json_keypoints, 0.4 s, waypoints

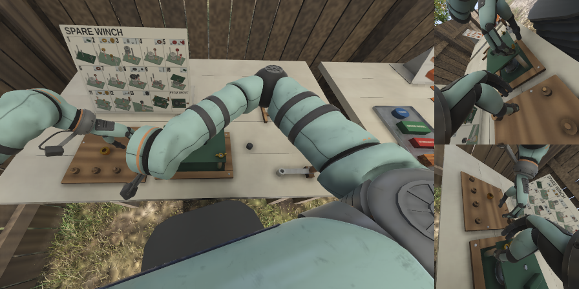R 335 86 115, 0 0 -100, 90 43 0, 32, tips 13 17 104, 20 61 105, 6 62 105. L 425 173 86, 0 0 -100, -1 100 0, 26, tips 13 -20 105, 20 -59 106, 5 -59 106. Base. Camera 128 -19 501, 47 -17 -87, -28 -96 4
{"right": {"points": [334.6, 86.5, 235.3, 311.2, 75.3, 115.4, 357.9, 97.6, 115.3], "thumb": [12.7, 17.1, 104.5], "index": [20.3, 61.1, 104.9], "middle": [5.6, 61.8, 105.4]}, "left": {"points": [425.2, 173.4, 206.1, 424.7, 196.2, 86.1, 425.1, 150.4, 86.1], "thumb": [12.7, -20.2, 104.8], "index": [20.4, -58.6, 105.7], "middle": [5.3, -58.6, 105.7]}, "base": [0.0, 0.0, 0.000]}

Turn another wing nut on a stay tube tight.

{"right": {"points": [348.0, 54.9, 229.5, 324.9, 43.7, 109.5, 371.4, 65.9, 109.5], "thumb": [12.3, 16.8, 103.9], "index": [20.4, 61.1, 104.9], "middle": [5.8, 61.5, 105.1]}, "left": {"points": [425.4, 173.1, 205.8, 424.8, 196.0, 85.8, 425.3, 150.2, 85.8], "thumb": [12.6, -19.7, 104.8], "index": [20.3, -58.6, 105.7], "middle": [5.3, -58.7, 105.7]}, "base": [0.1, 0.0, 0.000]}
